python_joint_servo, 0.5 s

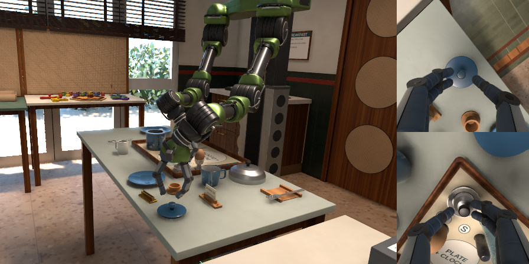R joints -40 36 56 40 -95 87, 489 215 59, 0 0 -100, 71 -71 0, 30, tips 0 -24 146, 12 23 147, -12 23 147. L joints 31 39 53 38 -73 95, 686 517 71, 14 14 -98, 71 -71 0, 34, tips 0 26 146, 12 -25 147, -12 -25 147. Torso joints 666. Base. Camera 1059 1275 448, -50 -84 -23, -86 50 5
right.servo_j([-0.699, 0.634, 0.974, 0.700, -1.653, 1.527])
right.gripper.move(0.030)
right.move_thumb(0.000, -0.024, 0.146)
right.move_index(0.012, 0.023, 0.147)
right.move_middle(-0.012, 0.023, 0.147)
left.servo_j([0.540, 0.674, 0.929, 0.659, -1.280, 1.654])
left.gripper.move(0.034)
left.move_thumb(0.000, 0.026, 0.146)
left.move_index(0.012, -0.025, 0.147)
left.move_middle(-0.012, -0.025, 0.147)
torso.move(0.666)
base.move(0.000, 0.000, 0.000)

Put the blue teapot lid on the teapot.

right.servo_j([-0.692, 0.600, 1.145, 0.708, -1.731, 1.606])
right.move_middle(-0.012, 0.022, 0.147)
left.servo_j([0.539, 0.668, 0.878, 0.668, -1.229, 1.613])
left.move_middle(-0.012, -0.026, 0.147)
